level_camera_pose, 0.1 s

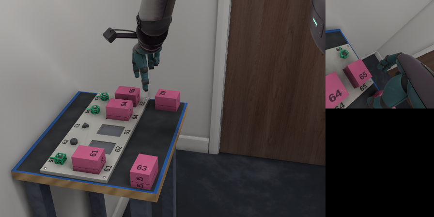R -64 497 947, 1 100 -2, -23 2 97, 69, tips 15 5 124, 24 89 125, 6 89 125, -10 40 66, -22 40 59. Base. Camera 572, -1 53 85, 100 1 0
R484624487501600498477502597069t500500500i500500500m500500500r500500500l500500500 B500500500

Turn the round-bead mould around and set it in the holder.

R485623486499600499498501600069l501500499
